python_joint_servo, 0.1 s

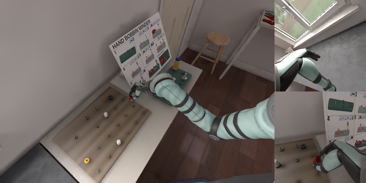R joints 2 13 37 120 38 -98 97, 386 -512 74, 56 21 -80, 13 -98 -16, 9, tips 13 25 104, 13 55 105, 6 38 53. L joints 68 -15 26 106 43 -162 57, 538 159 318, 0 0 -100, -100 0 0, 81, tips 13 10 103, 18 -89 104, 3 -90 105. Torso joints 267. Base. Camera 402 -136 612, -7 -60 -79, -100 8 3
right.servo_j([0.027, 0.230, 0.652, 2.087, 0.665, -1.707, 1.698])
right.gripper.move(0.009)
right.move_thumb(0.013, 0.025, 0.104)
right.move_index(0.013, 0.055, 0.105)
right.move_middle(0.006, 0.038, 0.053)
left.servo_j([1.184, -0.269, 0.448, 1.857, 0.743, -2.827, 0.986])
left.gripper.move(0.081)
left.move_thumb(0.013, 0.010, 0.103)
left.move_index(0.018, -0.089, 0.104)
left.move_middle(0.003, -0.090, 0.105)
torso.move(0.267)
base.move(0.000, 0.000, 0.000)

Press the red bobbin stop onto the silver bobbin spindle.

right.servo_j([0.043, 0.219, 0.570, 2.038, 0.631, -1.497, 1.635])
right.gripper.move(0.000)
right.move_thumb(0.014, 0.031, 0.103)
right.move_index(0.014, 0.049, 0.103)
right.move_middle(0.006, 0.037, 0.054)
left.servo_j([1.181, -0.267, 0.446, 1.856, 0.744, -2.823, 0.986])
